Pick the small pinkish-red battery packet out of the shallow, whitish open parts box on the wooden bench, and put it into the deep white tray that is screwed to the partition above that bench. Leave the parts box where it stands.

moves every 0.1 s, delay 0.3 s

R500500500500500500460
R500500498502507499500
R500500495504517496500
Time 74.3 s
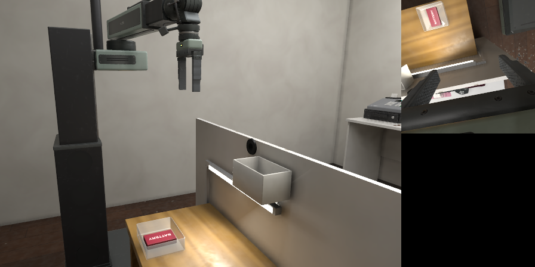C513 R489516481500600499458500591110e474449502

R500499490508531494500
R501497486512543492500
R501494481515551491500
R501492477516552492500
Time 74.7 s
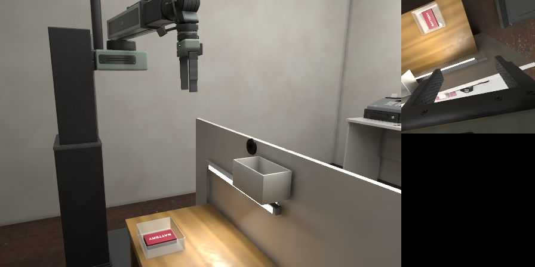C513 R489516479505600505481496598070e471449497

R500490474518553492500
R499488472519552493500
R498485471521550493500
R497483469523550493500
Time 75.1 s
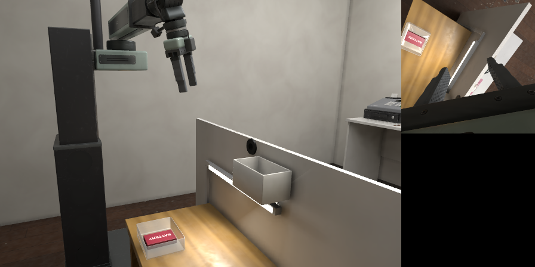C513 R489512469528594517556469577070e461449481

R494481467525549494500
R492479466527547494500
R488476471531544494500
R483474479535539495500
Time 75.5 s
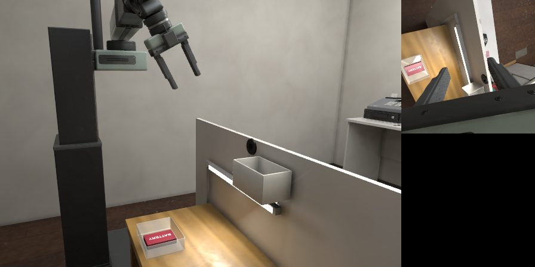C513 R488506457547586520584449518070e447449467

R478473482538536496500
R477471480539534496500
R477471478538532496500
R477472476535529496500
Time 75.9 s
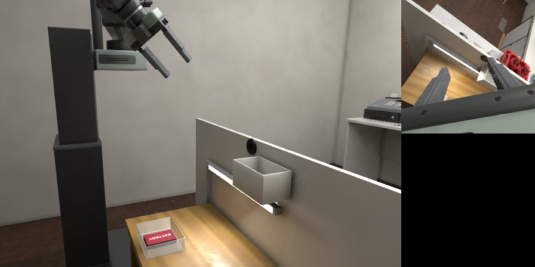C513 R481496447566571525570454445070e431449454

R480476478529523496500
R485482483521516497500
R491489491513510498500
R496495497506504499500
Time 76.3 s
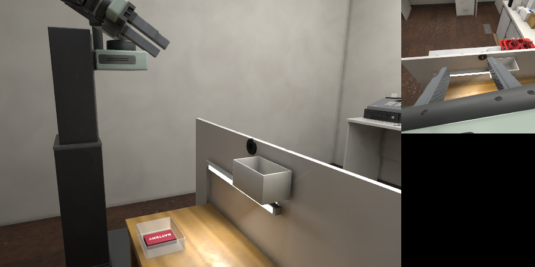C513 R472485437580555526537489408070e415449444

hold
hold
R501500500
hold
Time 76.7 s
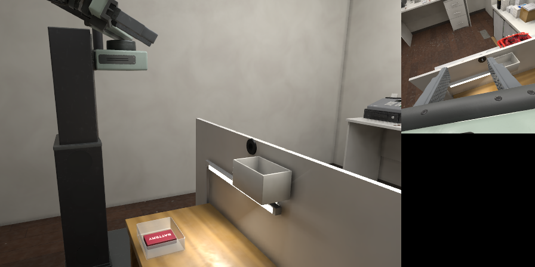C513 R470482435583550525529500404070e411449442

hold
R500502500
R500505500e500505501
R500509500e500509501
R500512500e500512501
R500515500e500515501
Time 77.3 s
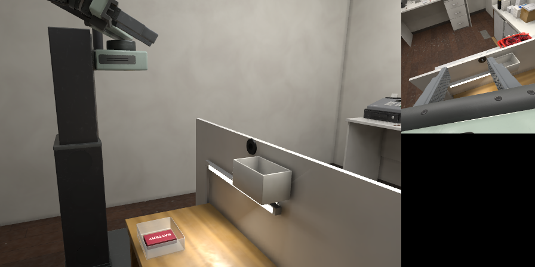C513 R470483435583550525529500404070e411450442

R500518500e500519501
R500522500e500521501
R500525500e501523501
R500528500e502523502
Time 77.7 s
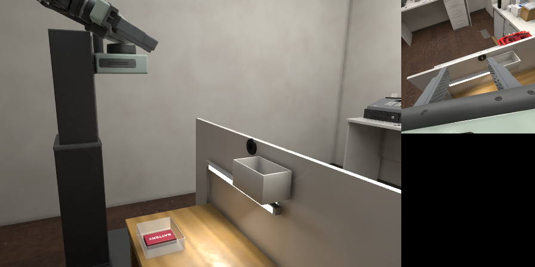C513 R470489434583550525529500404070e411456442

R501529500e502523502
R501527501e502523502
R500527501e501523502
R499527500e500523501
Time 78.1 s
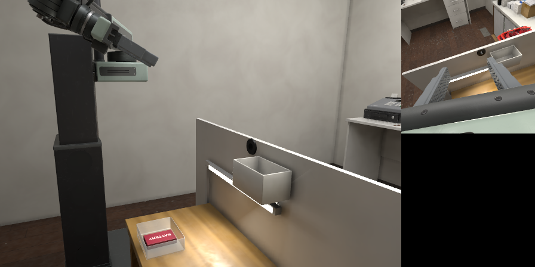C513 R470500434582551525529500404070e411466442

R500526500e500523500
R500525500e500523501
R500526500e500523501
R500526500e500523501
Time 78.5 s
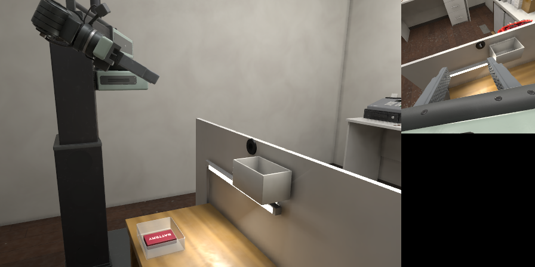C513 R470510435582552525529500404070e412476443

R500526500e501523501
R500525500e500523501
R500525500e500523501
R500526500e500523501
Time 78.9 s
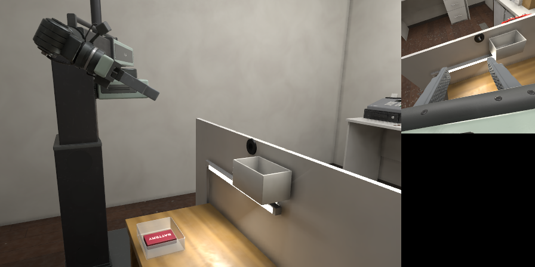C513 R470519435582552525529500404070e412486443

R500526500e501523501
R500526500e501523501
R500525500e500523501
R500525500e500523501
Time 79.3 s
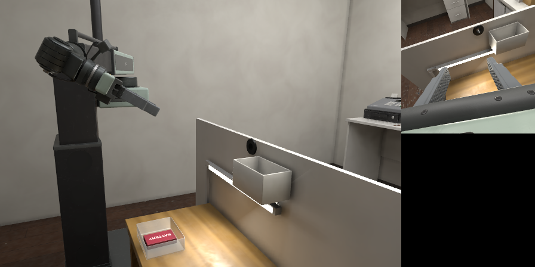C513 R470529434582552525529500404070e412496442

R500526500e500523501
R500526500e501523501
R501526500e501523501
R501525500e501523501
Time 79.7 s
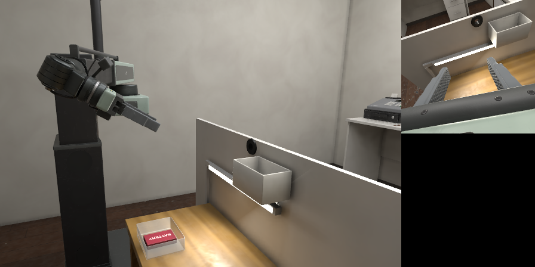C513 R469539434582552525529500404070e411506442

R500525500e500523501
R500527501e500523501
R500526501e500523501
R500526500e500523501
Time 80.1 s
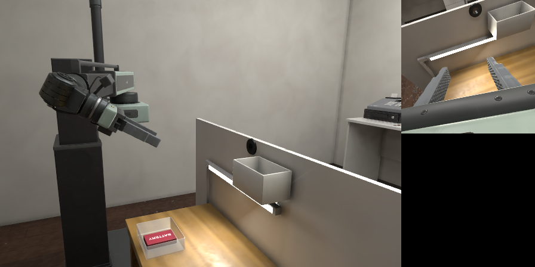C513 R470550434582552525529500404070e412516442

R500526500e500523500
R500526500e500523501
R500526500e500523501
R500525500e500523501
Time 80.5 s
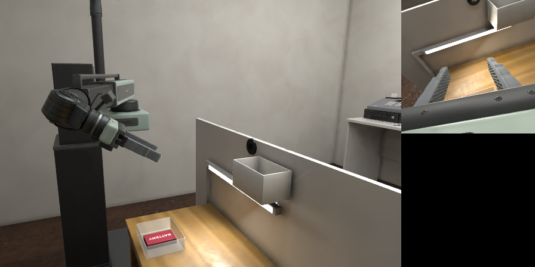C513 R470559435582552525529500404070e412526443

R500525500e500523501
R500525500e500523501
R500524500e499523501
R500522500e499523501
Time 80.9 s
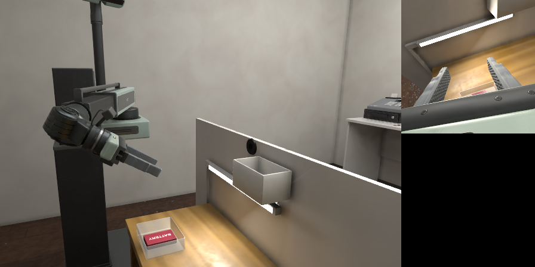C513 R470570435582552525529500404070e412536443

R500519500e498522500
R500515500e499517500
R500510500e500511501
R500506500e500506501
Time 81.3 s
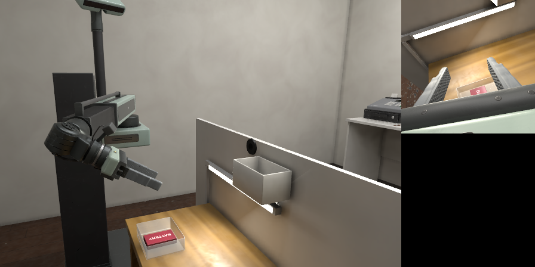C513 R470579434583550525529500404070e411545442

R500503500e500503501
hold
hold
R501501500
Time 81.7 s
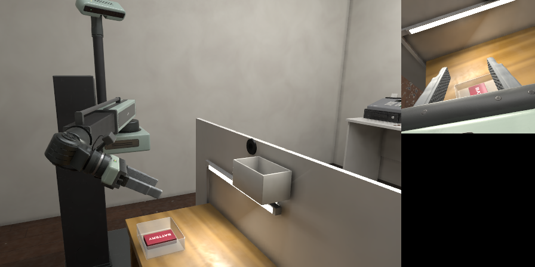C513 R469582434583550525529500404070e411549442

R501505500e500505501
R500513500e500513501
R500521500e500520501
R500527500e501523501
R500530500e502524502
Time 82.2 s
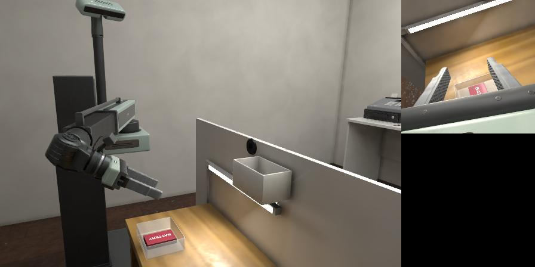C513 R470584434583550525529500404070e411551442

R500528500e501523502
R500526500e500523501
R500526500e500523501
R500526500e500523501
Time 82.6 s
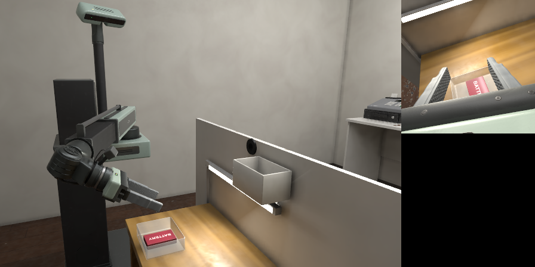C513 R470594434582552525529500404070e412561442

R500526501e500523501
R500521501e499523501
R500514500e498518500
hold
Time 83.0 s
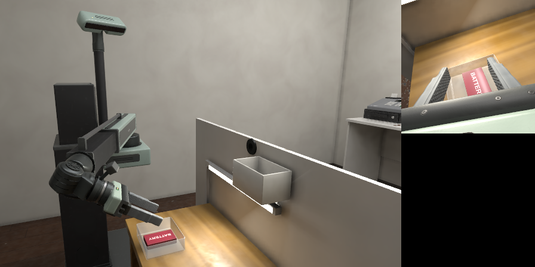C513 R470606435582552525529500404070e412571443

hold
hold
hold
hold
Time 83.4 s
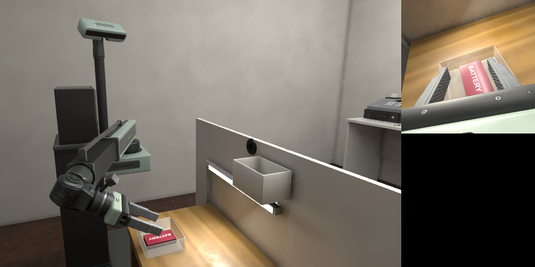C513 R470609435583550525529500404070e411576442

R507502498500503501500
R513506496499504503500
R511512497498503506500
R504517499498501509500
R501518500498501509500
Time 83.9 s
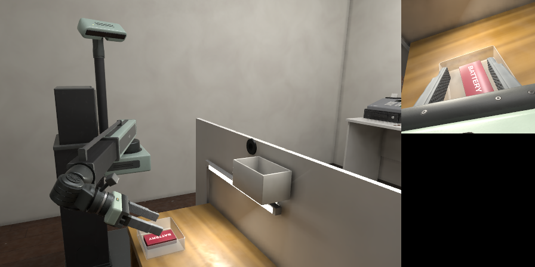C513 R471610434583551523527500404070e414576443

R501516500498500508500
R500512500498500506500
R500508500499500504477
R498504500
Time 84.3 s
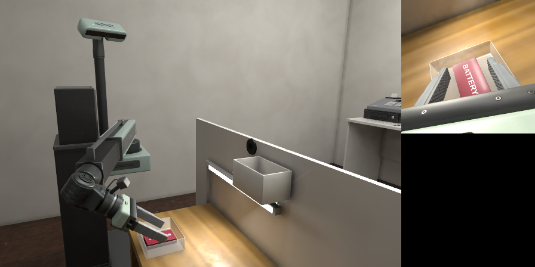C513 R473617434576562520525500403070e418576445

R497502499
hold
R499500500
hold
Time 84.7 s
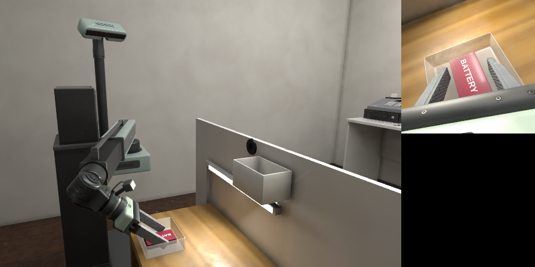C513 R473619433574565519525500403051e419576445

R500499500500500501494
hold
hold
hold
